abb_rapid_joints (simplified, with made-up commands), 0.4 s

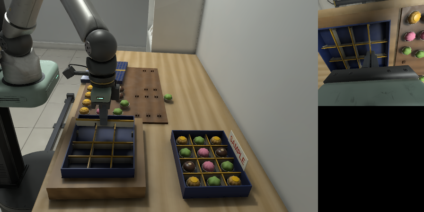R joints 36 33 -16 91 10 58 -54, 417 -410 94, 0 0 -100, 2 100 0, 2. Torso joints 447. Base. Camera 489 -1022 528, 12 84 -52, 99 -9 8
MoveAbsJ [36.0,32.8,-16.0,90.7,10.0,57.9,-53.7], v10, fine, tool0;
g_MoveTo 1.5;
Set_torso [446.7];
Set_base [0.0,0.0,0.0];

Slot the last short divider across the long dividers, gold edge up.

MoveAbsJ [35.3,34.0,-16.9,91.5,11.2,56.1,-56.0], v40, fine, tool0;
g_MoveTo 0.0;
